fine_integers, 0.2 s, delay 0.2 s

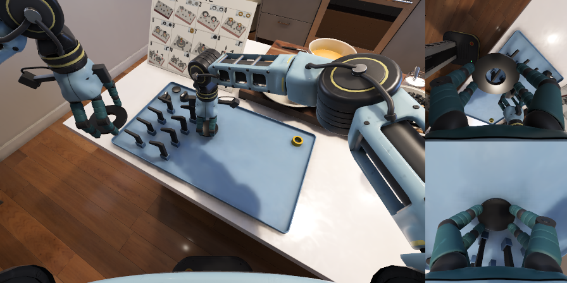R 538 17 23, 1 0 -100, -99 11 -1, 41, tips 20 -29 130, 19 29 130, -19 29 130, -19 -29 130. L 420 238 199, 2 -1 -100, 98 18 1, 67, tips 19 40 130, 19 -42 131, -19 -42 131, -19 40 131. Base. Head 0 55. Camera 125 2 525, 57 0 -82, 0 -100 0
53845,1736,2277,-20982,23322,-55,4147,1951,-2859,12988,1857,2908,13006,-1857,2915,12999,-1857,-2874,13014,41993,23788,19863,19998,23941,-3,6653,1929,4027,13037,1857,-4246,13083,-1857,-4178,13091,-1857,4046,13077,0,0,0,12,9602

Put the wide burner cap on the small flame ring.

53870,1676,1753,-21017,23336,-54,2652,1878,-449,12182,1857,-968,11314,-1857,-873,11405,-1857,910,11319,42102,23788,19827,20006,23948,-11,5169,1790,916,12335,2357,454,11635,-1357,522,11591,-1357,-554,11576,-1,14,0,18,9599
